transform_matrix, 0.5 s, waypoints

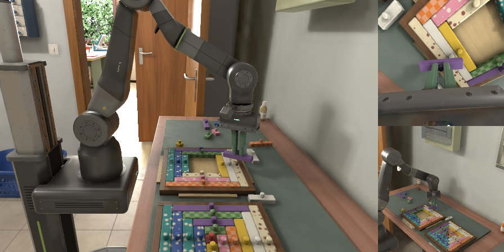R 518 -113 94, 6 -2 -100, -84 54 -6, 10. Base. Camera 326 -776 427, 5 93 -36, 100 -4 4
matrix: -0.540 -0.839 0.064 0.518 -0.841 0.540 -0.020 -0.113 -0.017 -0.064 -0.998 0.094; gripper: 0.010
base: 0.000 0.000 0.000

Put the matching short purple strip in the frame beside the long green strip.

matrix: -0.187 -0.978 0.088 0.440 -0.982 0.187 -0.005 -0.066 -0.011 -0.087 -0.996 0.091; gripper: 0.008
